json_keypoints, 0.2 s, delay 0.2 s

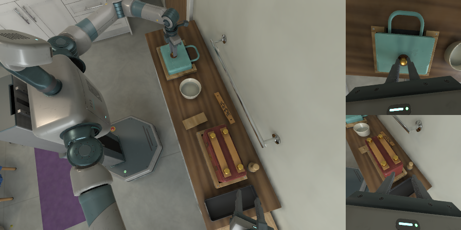R 560 -597 230, 46 45 -77, 71 -71 0, 60. L 590 285 91, 0 0 -100, 13 -99 0, 25. Base. Camera 356 -437 1015, 7 34 -94, 93 -37 -6
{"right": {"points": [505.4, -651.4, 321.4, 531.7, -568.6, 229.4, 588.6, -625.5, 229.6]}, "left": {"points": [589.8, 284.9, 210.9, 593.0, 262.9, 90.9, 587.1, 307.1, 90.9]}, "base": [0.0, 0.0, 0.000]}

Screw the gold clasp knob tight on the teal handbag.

{"right": {"points": [505.6, -651.2, 321.5, 531.8, -568.5, 229.4, 588.7, -625.3, 229.7]}, "left": {"points": [590.3, 285.4, 209.2, 576.8, 274.6, 89.2, 603.9, 296.1, 89.2]}}
